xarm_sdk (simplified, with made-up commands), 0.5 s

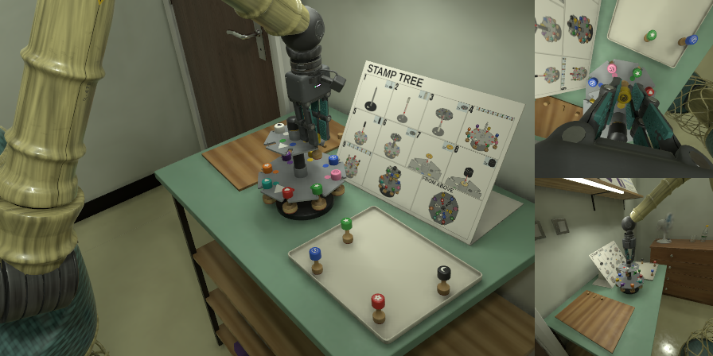R 700 -234 216, 0 0 -100, -100 9 0, 20. Base. Camera -14 -983 779, 51 67 -54, 73 -67 -15
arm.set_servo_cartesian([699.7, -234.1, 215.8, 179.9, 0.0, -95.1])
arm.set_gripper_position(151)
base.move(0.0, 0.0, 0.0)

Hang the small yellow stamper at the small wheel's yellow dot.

arm.set_servo_cartesian([699.8, -227.4, 209.7, 179.8, 0.0, -95.1])
arm.set_gripper_position(235)
base.move(0.0, 0.1, 0.0)
